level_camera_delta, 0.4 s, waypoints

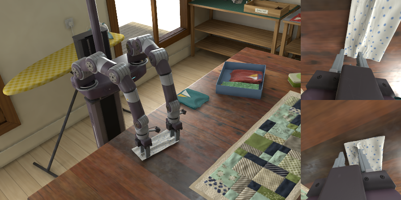R -129 1176 1208, 0 100 -1, -56 1 83, 41. L 42 1178 1329, 0 100 -1, -56 1 83, 39. Base. Camera 1214, -5 56 83, 100 9 0

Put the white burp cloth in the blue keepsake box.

R503489494500500499501 L503489494500500500500 B500500500
